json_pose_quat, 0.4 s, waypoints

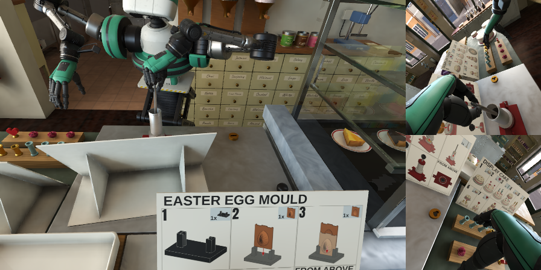R 457 -220 175, 0 0 -100, 100 0 0, 96, tips 15 -12 123, 21 106 124, 4 106 125, -13 107 122, -28 104 102. L 470 114 266, 4 -7 -100, -52 85 -8, 0, tips 16 -35 124, 16 -55 125, 6 -45 63, -10 -43 56, -22 -42 51. Base. Camera 1132 378 607, -79 -11 -60, -17 98 5
{"right": {"position": [0.457, -0.220, 0.175], "rotation": [0.000, 0.707, 0.707, 0.001], "gripper": 0.096, "thumb": [0.015, -0.012, 0.123], "index": [0.021, 0.106, 0.124], "middle": [0.004, 0.106, 0.125], "ring": [-0.013, 0.107, 0.122], "little": [-0.028, 0.104, 0.102]}, "left": {"position": [0.470, 0.114, 0.266], "rotation": [0.007, -0.273, 0.961, -0.040], "gripper": 0.000, "thumb": [0.016, -0.035, 0.124], "index": [0.016, -0.055, 0.125], "middle": [0.006, -0.045, 0.063], "ring": [-0.010, -0.043, 0.056], "little": [-0.022, -0.042, 0.051]}, "base": [0.000, 0.000, 0.000]}

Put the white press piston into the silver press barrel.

{"left": {"position": [0.474, 0.107, 0.227], "rotation": [-0.002, -0.274, 0.962, 0.002], "thumb": [0.016, -0.046, 0.120], "index": [0.018, -0.044, 0.121], "middle": [0.006, -0.045, 0.062], "little": [-0.021, -0.041, 0.051]}}
